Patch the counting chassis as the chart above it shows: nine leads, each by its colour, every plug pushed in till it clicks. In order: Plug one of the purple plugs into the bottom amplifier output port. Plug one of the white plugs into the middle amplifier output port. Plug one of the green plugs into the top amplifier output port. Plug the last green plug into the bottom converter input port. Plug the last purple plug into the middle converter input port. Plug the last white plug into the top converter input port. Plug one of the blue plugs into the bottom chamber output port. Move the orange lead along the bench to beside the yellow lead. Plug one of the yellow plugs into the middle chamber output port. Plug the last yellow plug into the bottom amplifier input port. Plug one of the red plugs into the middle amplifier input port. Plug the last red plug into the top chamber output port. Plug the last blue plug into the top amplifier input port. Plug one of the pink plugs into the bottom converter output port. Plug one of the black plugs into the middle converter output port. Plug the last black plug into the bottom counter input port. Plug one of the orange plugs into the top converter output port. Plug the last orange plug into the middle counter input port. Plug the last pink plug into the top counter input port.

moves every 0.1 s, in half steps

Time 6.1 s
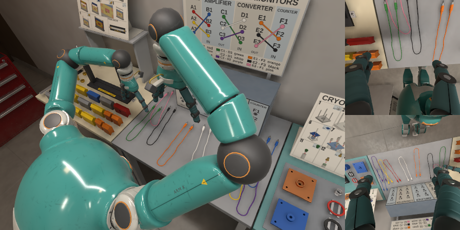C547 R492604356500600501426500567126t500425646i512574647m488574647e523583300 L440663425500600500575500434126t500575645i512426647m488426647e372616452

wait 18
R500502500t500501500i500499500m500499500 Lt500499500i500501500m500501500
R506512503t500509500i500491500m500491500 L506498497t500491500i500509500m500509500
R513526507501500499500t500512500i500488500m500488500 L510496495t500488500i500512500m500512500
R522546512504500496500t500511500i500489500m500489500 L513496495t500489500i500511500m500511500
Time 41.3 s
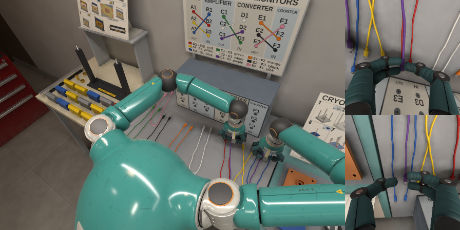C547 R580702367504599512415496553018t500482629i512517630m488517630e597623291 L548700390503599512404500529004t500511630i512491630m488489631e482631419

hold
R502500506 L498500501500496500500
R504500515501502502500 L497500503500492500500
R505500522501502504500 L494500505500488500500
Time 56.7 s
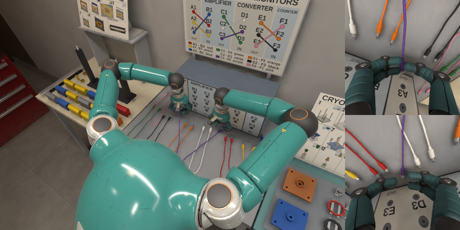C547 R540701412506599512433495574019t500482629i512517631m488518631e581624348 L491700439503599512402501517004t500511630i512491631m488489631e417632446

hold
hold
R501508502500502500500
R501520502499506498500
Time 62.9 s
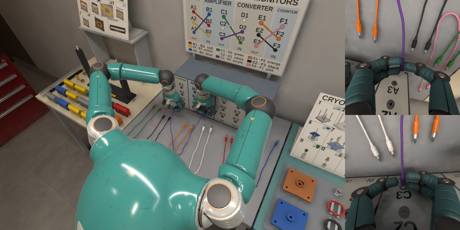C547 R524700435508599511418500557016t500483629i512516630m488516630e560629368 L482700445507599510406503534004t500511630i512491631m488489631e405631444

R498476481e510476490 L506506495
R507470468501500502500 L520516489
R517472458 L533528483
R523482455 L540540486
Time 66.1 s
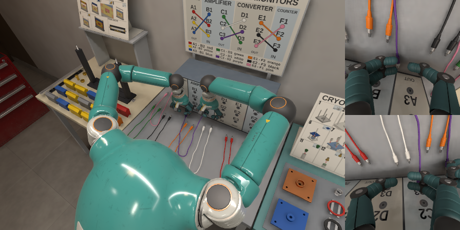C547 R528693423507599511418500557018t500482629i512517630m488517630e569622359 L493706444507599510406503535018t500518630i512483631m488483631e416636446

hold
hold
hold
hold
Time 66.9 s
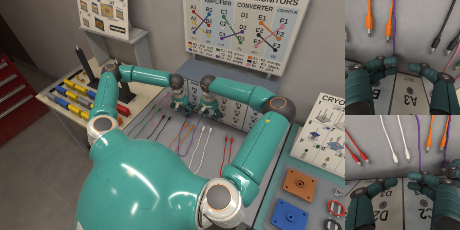C547 R528693423507599511418500557018t500482629i512517630m488517630e569622359 L493706444507599510406503535018t500518630i512483631m488483631e416636446

hold
hold
hold
hold
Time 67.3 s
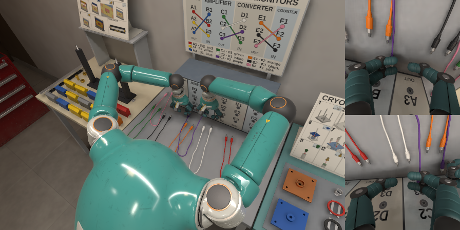C547 R528693423507599511418500557018t500482629i512517630m488517630e569622359 L493706444507599510406503535018t500518630i512483631m488483631e416636446

hold
hold
hold
hold
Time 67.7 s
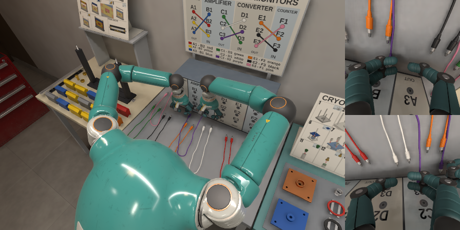C547 R528693423507599511418500557018t500482629i512517630m488517630e569622359 L493706444507599510406503535018t500518630i512483631m488483631e416636446

R503500485497498503500t500506500i500495500m500495500 L506492492
R505502465494498505500 L516484482500502500500
R508506440486498509500t500506500 L529470469500506500500
R508506418482496512500t500501500m500499500e538500461 L538462461501508502500e541482500
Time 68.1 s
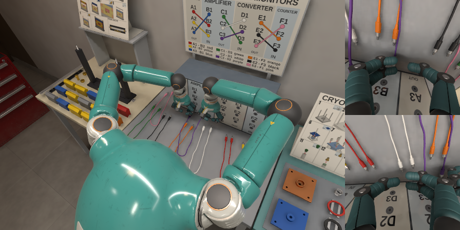C547 R529694416504600506417500556009t500487629i512513630m488513630e574622356 L496703440507599510407503537018t500518630i512483631m488483631e419635446

R510508404480496514500t500502498i500498499m500498499e545500453 L546462452501510502500e553480498
R512508397479496515500t500501500i500497500m500498500e544504449 L548470448501510502500e559486496
R510508396476494515500t500503498i500497499m500496499 L549482450500508500500e562494493
R510508396476494515500t500501501i500498501m500498501 L549492450500508500500e565498491
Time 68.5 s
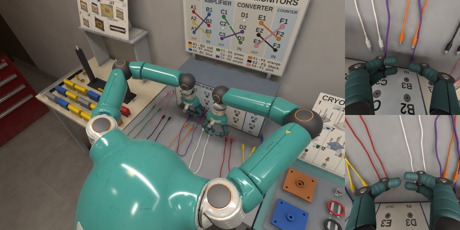C547 R531696393493599491415499553005t500489629i512511630m488511630e583622345 L507696430507599510410502543018t500518630i512483631m488483631e432631445

R512510397476496515500t500504498i500497498m500497498 L551496448500510500500e565496488
R510510396476496515500t500498501i500501500m500501500 L551496448501510502500e564500487
R510508396477494516500t500499501i500500501m500501500 L551496448501510502500e564502484
R512508397477494516500 L548498448500510500500e562502481
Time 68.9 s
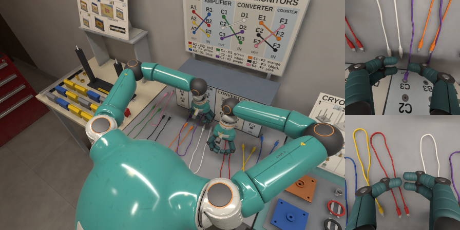C547 R533698370482595474413498550003t500489629i512510630m488510629e591625332 L518695418507599511413501550018t500518630i512483631m488483631e446631442

R511508403477496513500 L545498450500508500500e558500479
R508508411479496512500m500500501 L544496456500508500500e556500477
R505508434485496510500 L532500466500506500500e540502483
R506504457489498506500 L519500479500504500500e524500488
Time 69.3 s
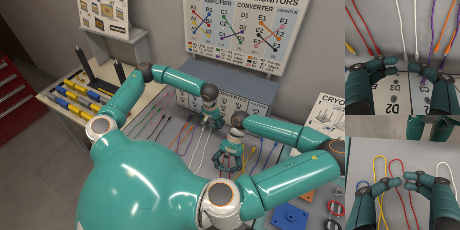C547 R534700351475588460412497548004t500489629i512510631m488510631e596627320 L527695409507599510416500555018t500518630i512483631m488483631e457632438

R504500479 L511498491
R499502493
R500502500498500501500
hold
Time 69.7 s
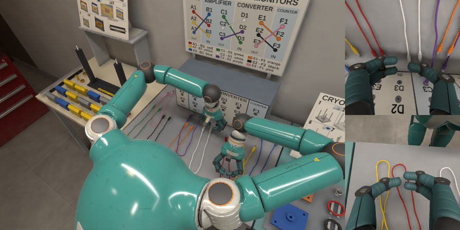C547 R535700348474587458412497548004t500489629i512510631m488510631e596628319 L528695408507599510417501555018t500518630i512483631m488483631e459631437

hold
R499504496
R500508487
R499516477
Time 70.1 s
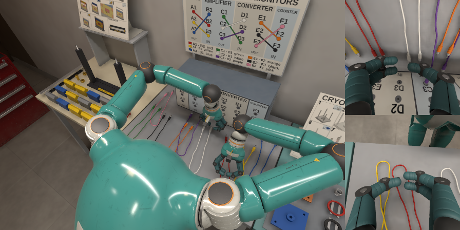C547 R535700347474587458412497548004t500489629i512510631m488510631e596628318 L528695408507599510417501555018t500518630i512483631m488483631e459631437

R500522472
R500528469
R500530469
R500530474
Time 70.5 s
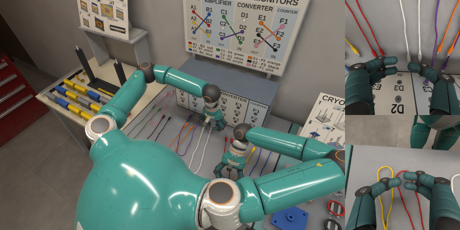C547 R535706341474587458412497548004t500489629i512510631m488510631e598631314 L528695408507599510417501555018t500518630i512483631m488483631e459631437

R498526481
R498518491
R499512496
hold
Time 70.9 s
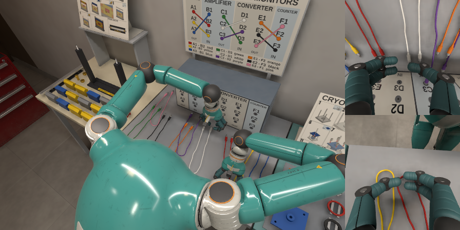C547 R535711338474587458412497548004t500489629i512510631m488510631e598633313 L528695408507599510417501555018t500518630i512483631m488483631e459631437

hold
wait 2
R500502500
R500502500499498498500
R500502500
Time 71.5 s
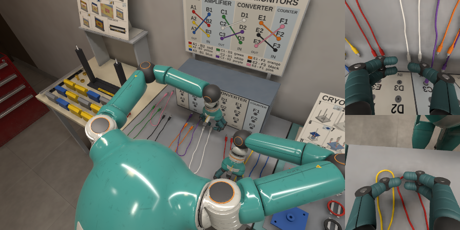C547 R534711338475587457412497547004t500489629i512510631m488510631e598633314 L528695408507599510417501555018t500518630i512483631m488483631e459631437

R501502502500500500500
R500504500
R499502498498500501500
R496502495496500501500
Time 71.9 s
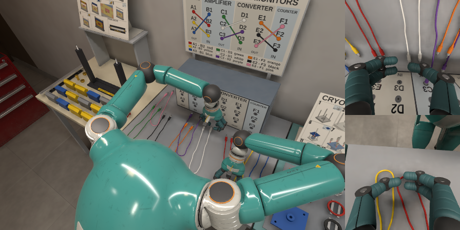C547 R534712338474586456412497547004t500489629i512510631m488510631e598634314 L528695408507599510417501555018t500518630i512483631m488483631e459631437

R493502485491500505500
R486500470484500508500
R480500460484500508500
R476500455485500507500
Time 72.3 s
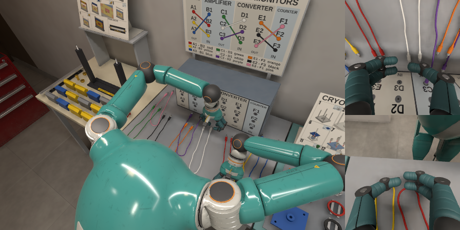C547 R531712332470581449412498547004t500489629i512510631m488510631e598636314 L528695408507599510417501555018t500518630i512483631m488483631e459631437

R479500458491500505500
R483502470
R490502482
hold
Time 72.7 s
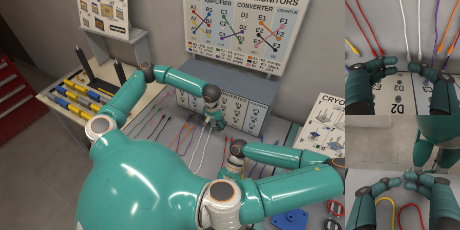C547 R528712325469578446412498547004t500489629i512510631m488510631e599637313 L528695408507599510417501555018t500518630i512483631m488483631e459631437

hold
hold
R503494503501502502500
R506488508504506505500
R514482520506508508500
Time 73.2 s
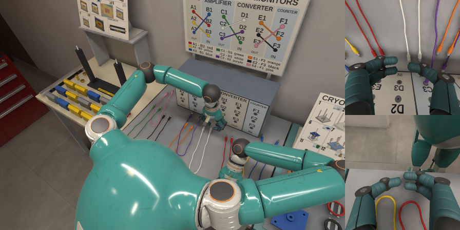C547 R529710326465578448413495550004t500489629i512510631m488510631e599636311 L528695408507599510417501555018t500518630i512483631m488483631e459631437

R518482532506508508500
R523490543
R524498548500502503500
R519508539
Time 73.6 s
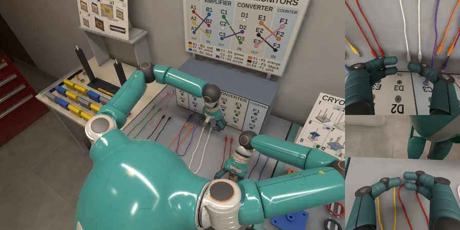C547 R533708334461578451415491552004t500489629i512510631m488510631e599635309 L528695408507599510417501555018t500518630i512483631m488483631e459631437

R512516524
R506518511
R503514503
R501508502
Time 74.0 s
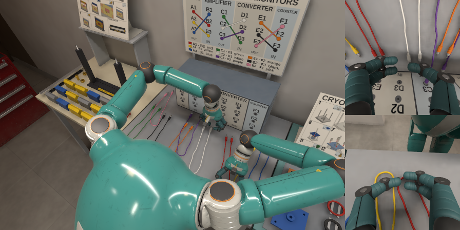C547 R535712337461578450415491552004t500489629i512510631m488510631e599637312 L528695408507599510417501555018t500518630i512483631m488483631e459631437

hold
hold
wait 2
R500502500
hold
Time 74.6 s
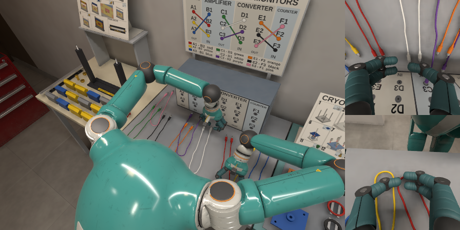C547 R535712338461578451415491552004t500489629i512510631m488510631e599638312 L528695408507599510417501555018t500518630i512483631m488483631e459631437

R499502498503502500500
R499504498
hold
R500502500
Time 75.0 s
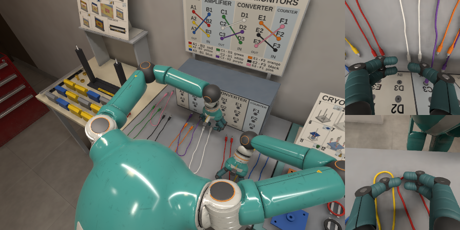C547 R534713337460578452416490553004t500489629i512510631m488510631e599638311 L528695408507599510417501555018t500518630i512483631m488483631e459631437

R499504498
R495504491
R490502482
R486502470
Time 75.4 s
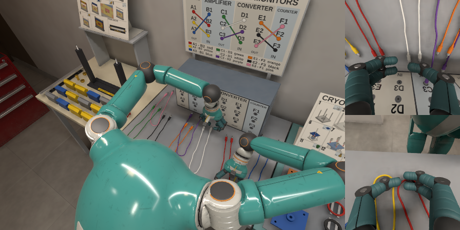C547 R533713335461578452416490553004t500489629i512510631m488509630e599638310 L528695408507599510417501555018t500518630i512483631m488483631e459631437

R482502463
R480502460500500500500
R480502460m500502502
R482502466
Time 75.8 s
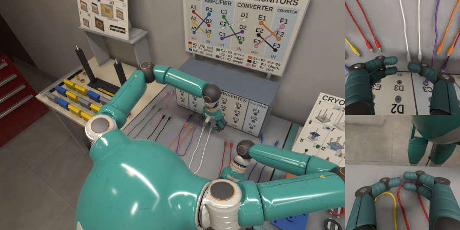C547 R529713327461579452416490553003t500489629i512510631m488509629e600638306 L528695408507599510417501555018t500518630i512483631m488483631e459631437

R488502476m500502503
R493502485m500503503
hold
Rm500503503
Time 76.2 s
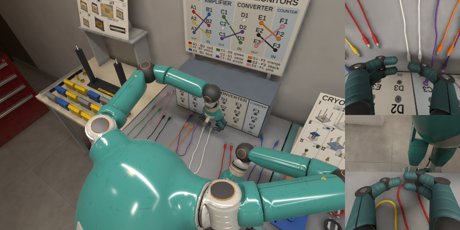C547 R528713324461579452416490553004t500489629i512510631m488509630e600638305 L528695408507599510417501555018t500518630i512483631m488483631e459631437

hold
hold
R499496498m500504504
R498488501t500496500i500504500m500508504 L498500501
R500474513502500499500t500493500i500507500m500511502 L495500504
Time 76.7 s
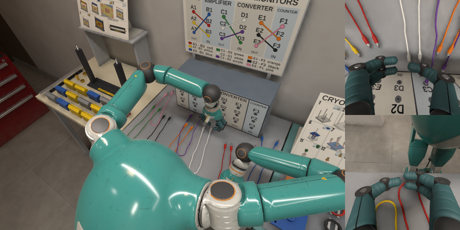C547 R527712324461579452416490553006t500488629i512510631m488512633e600637304 L528695408507599510417501555018t500518630i512483631m488483631e459631437

R500466528506500498500m500506499 L489500509500498500500
R500468554512498493500m500502498 L480498516499496498500
R501474577516496492500m500499498 L472498526497496497500
R500480595521498491500 L467500532497494497500
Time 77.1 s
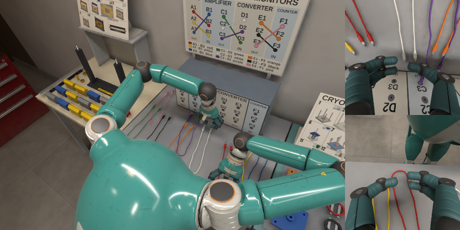C547 R528706333464583457415490551018t500482629i512516631m488518632e599634310 L525695410508599510416502554018t500518630i512483631m488483631e453631440

R501486602522498489500m500499499e488484559 L464500535497492497500
R501488605524496488500e483484565 L461498534497492497500
R499488604524496488500e481486562 L461498534499494496500
R501486605525498490500 L461498534499494498500
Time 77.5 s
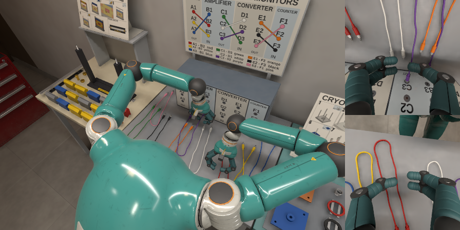C547 R528702358473592473412488547018t500482629i512517631m488517631e595631324 L516695419511599509413505549018t500518630i512483631m488483631e442632443

R501484605525498490500 L464496535499492498500
R499490604525498490500 L463500533497492497500
R501488605527498488500 L462498536499492496500
R501488605525498487500e472488551 L462498536497494497500e448492503
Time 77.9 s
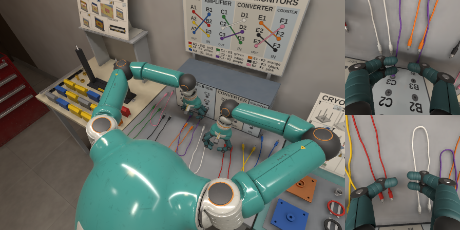C547 R529699382481598490411487543018t500482629i512517631m488517631e590630335 L508694426513599508410508543018t500518630i512483631m488483631e430632445

R499488604524496488500e469488551 L463500533497494497500
R501488605525496490500e468494549 L464498535499492496500
R501492602525498490500e470494542 L464500535497492497500
R501504587521498491500 L469498528499494498500
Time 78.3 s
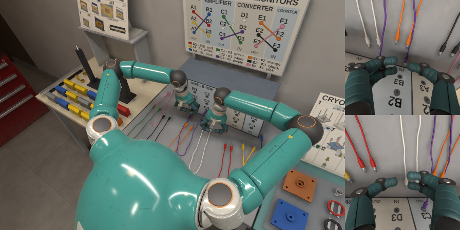C547 R529697403488599505409487539018t500482629i512517631m488517631e584628346 L500694433515599507409511539018t500518630i512483631m488483631e419630446

R500516567516498492500 L475498523499496498500
R500528538512500496500 L485502513
R501526517 L495500507
R501516504 L498500501
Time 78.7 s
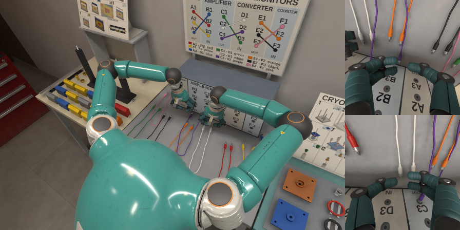C547 R529701415493599515408488537018t500482629i512517631m488517631e580631350 L496694437515599507408512537018t500518630i512483631m488483631e414630445

hold
hold
hold
R500510500
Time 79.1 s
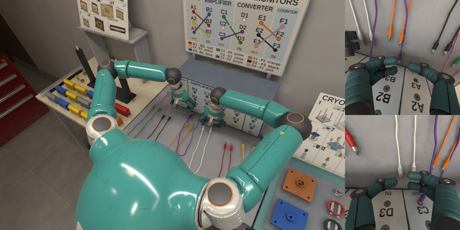C547 R529702416493599516408488537018t500482629i512517631m488517631e580631351 L496693437515599507408512537018t500518630i512483631m488483631e414630445

R500520500502498499500
R498534501
R498542501
R501542502
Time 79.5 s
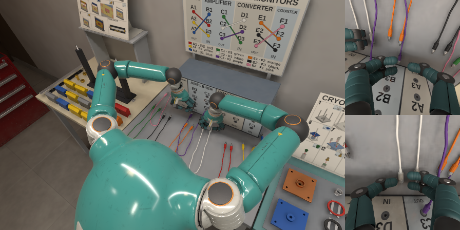C547 R529710416494598516407488536018t500482629i512517631m488517631e580635351 L496694437515599507408512537018t500518630i512483631m488483631e414630445

R501536502502500499500t500504500i500495500m500496500
R500524500t500505500m500495500
R500516500i500494500m500495500
Rt500504500i500494499m500495500
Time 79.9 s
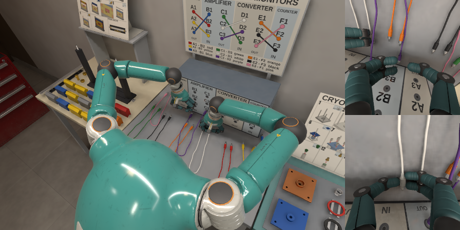C547 R529714416494598517407488536009t500487629i512512631m488513631e580638352 L496693437515599507408512537018t500518630i512483631m488483631e414630445

R500506500i500494500m500495500
Rt500498501i500499500m500499500
Rt500503498i500497498m500496498
Rt500508494i500493495m500493495
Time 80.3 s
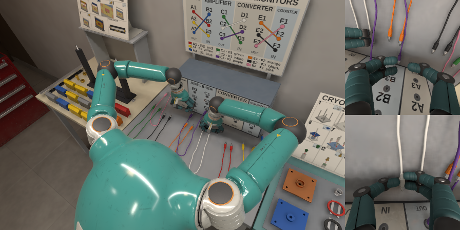C547 R529714416494598517407488536006t500487628i512509630m488511631e580638352 L496694437515599507408512537018t500518630i512483631m488483631e414630445

Rt500512493i500490494m500490494
R502498499t500512493i500489494m500489494
R502486499
R500464500t500511494i500490495m500490495e498474501
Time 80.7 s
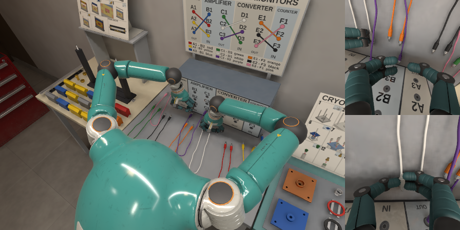C547 R529712416494598517407488536004t500488628i512508630m488510630e580638352 L496694437515599507408512537018t500518630i512483631m488483631e414630445

R500446500t500509495i500492496m500492496e500462497 L502500499
R506434495499500498500 L506500495500498500500
R515430490499502498500t500509495 L517498489
R534450475497506497500 L535500474503500503500
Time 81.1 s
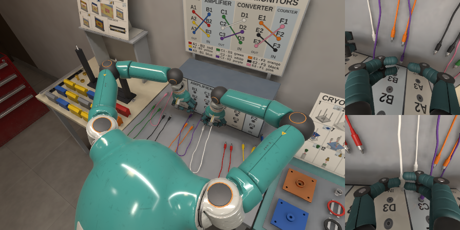C547 R531700415495598517407489536004t500488628i512508630m488510630e581630349 L497693436515599507407512536018t500518630i512483631m488483631e416631445

R555472463495510494500 L555500460502498506500
R574492452496514493500 L573502451502498506500
R584504444495516491500e536486437 L583502443502498506500e609496488
R583510443495514491500e532488438 L581500441502498506500
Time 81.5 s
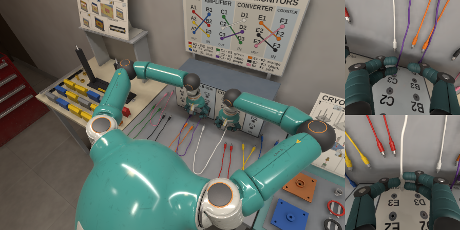C547 R546697405502599514411495545004t500488628i512508630m488510630e588626338 L512694426511599509407507535018t500518630i512483631m488483631e436631445

R573508451496514493500e526492443 L575500446502498506500
R556508462495510494500 L555502460501498504500
R537504475496506495500 L535500474503498503500
R517502489 L518500488
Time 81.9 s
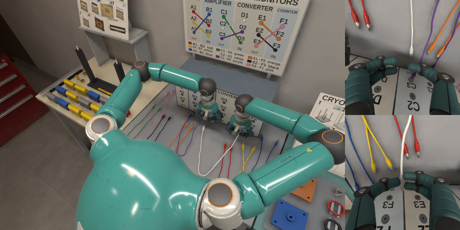C547 R558698396507599511415500552004t500488628i512508630m488510630e593625328 L525694417507599510406503533018t500518630i512483631m488483631e453631440

hold
hold
L498500501
R500500500 L500502500
